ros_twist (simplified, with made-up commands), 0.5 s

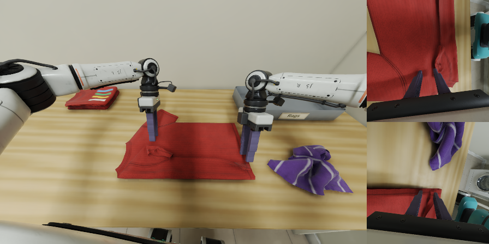R 416 -183 36, -47 -7 -88, -87 -13 48, 36. L 450 182 37, -43 -6 -90, -89 -13 44, 37. Base. Head 9 46. Camera 150 12 449, 69 10 -72, 15 -99 0

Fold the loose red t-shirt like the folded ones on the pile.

right_twist: {linear: {x: 0.068, y: 0.010, z: 0.009}, angular: {x: 0.05, y: -0.36, z: 0.00}}
right_gripper: {position: 0.036}
left_twist: {linear: {x: 0.066, y: 0.009, z: 0.009}, angular: {x: 0.03, y: -0.33, z: 0.00}}
left_gripper: {position: 0.037}
cmd_vel: {linear: {x: 0.000, y: 0.000}, angular: {z: 0.000}}
head: {pan: 0.00, tilt: 0.00}
